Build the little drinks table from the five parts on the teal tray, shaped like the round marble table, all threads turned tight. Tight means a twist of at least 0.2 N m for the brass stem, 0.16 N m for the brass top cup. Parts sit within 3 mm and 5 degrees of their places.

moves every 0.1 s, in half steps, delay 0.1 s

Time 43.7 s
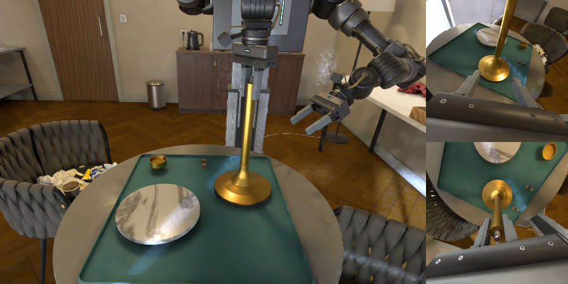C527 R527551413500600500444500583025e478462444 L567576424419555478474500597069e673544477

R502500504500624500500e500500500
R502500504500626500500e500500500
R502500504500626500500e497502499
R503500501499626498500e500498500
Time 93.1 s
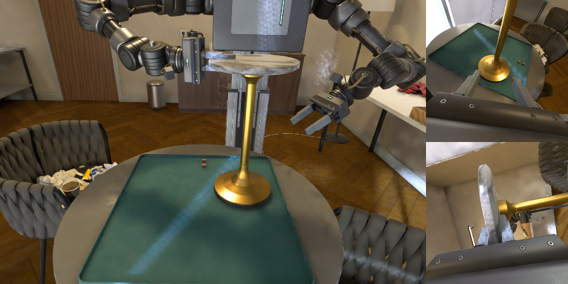C527 R516530417596498471502600499016e408502477 L567577424419555478474500597069e673544477

hold
hold
hold
R501498502499500503518
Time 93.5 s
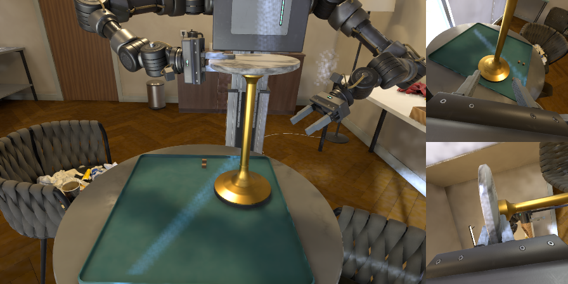C527 R516530417596497471503600499016e408503477 L567577424419555478474500597069e673544477

hold
hold
hold
R497502499501500497526
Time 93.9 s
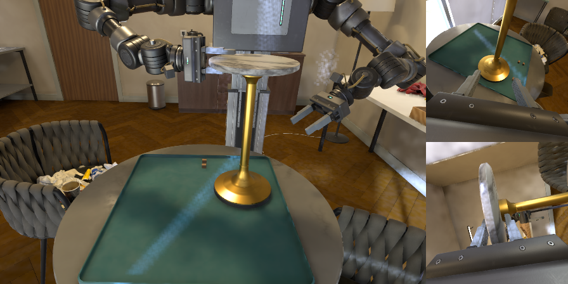C527 R517529417596498471502600499034e408502477 L567576424419555478474500597069e673544477

R482502505501500502500
R461502515
R437500525
R420498529499500498500
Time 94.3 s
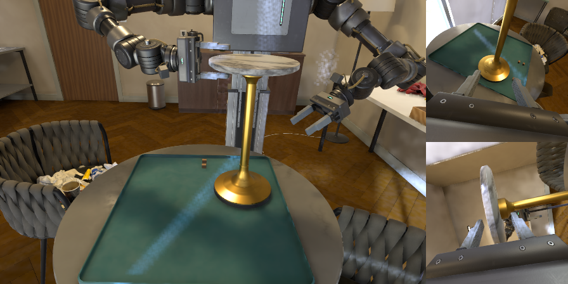C527 R511530418596499471501600499060e406501480 L567577424419555478474500597069e673544477

R412496531
R412492529e464484567
R420490524e468480561
R434490520
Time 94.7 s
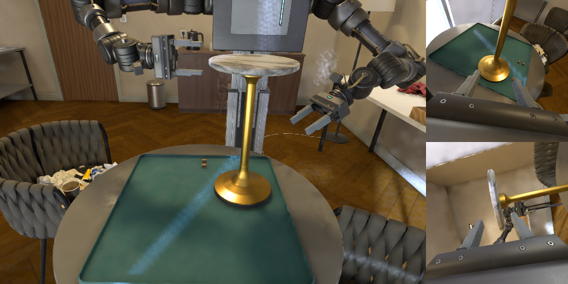C527 R494529424595498470502600499060e398499494 L567576424419555478474500597069e673544477

R454492514
R469494509
R482496505
hold
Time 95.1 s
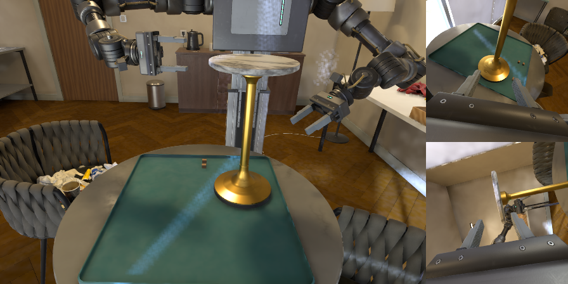C527 R485527427596498471502600499060e394497502 L567576424419555478474500597069e673544477

hold
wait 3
R500502500
R501506497
hold
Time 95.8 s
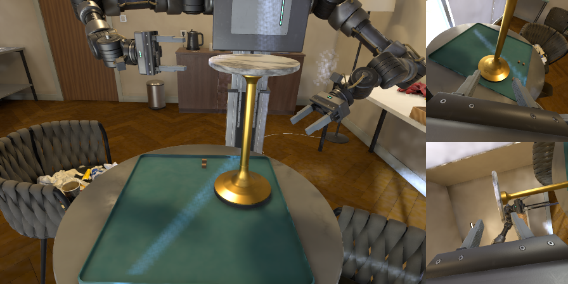C527 R484527427596498471502600499060e394497502 L567576424419555478474500597069e673544477

R499502498
hold
hold
hold
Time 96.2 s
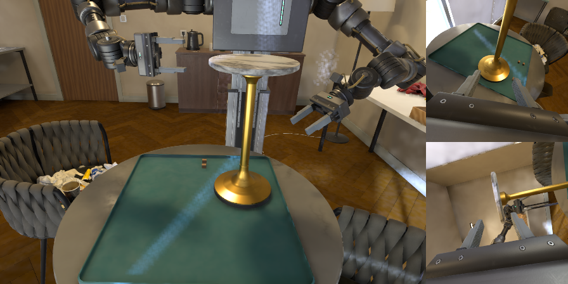C527 R484528427596498471502600499060e394498502 L567576424419555478474500597069e673544477

hold
hold
hold
hold
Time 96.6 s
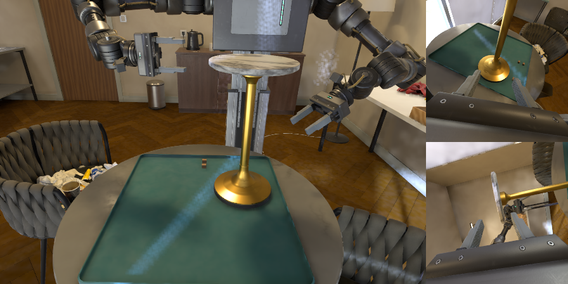C527 R484528427596498471502600499060e394498502 L567576424419555478474500597069e673544477

hold
hold
hold
hold
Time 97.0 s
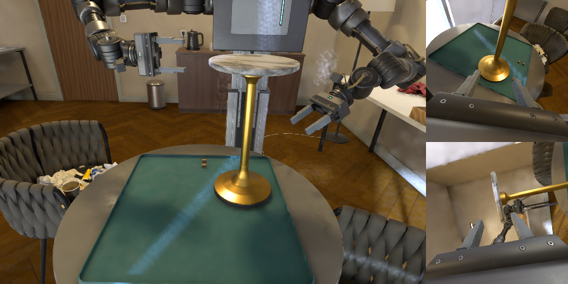C527 R484528427596498471502600499060e394498502 L567576424419555478474500597069e673544477

done
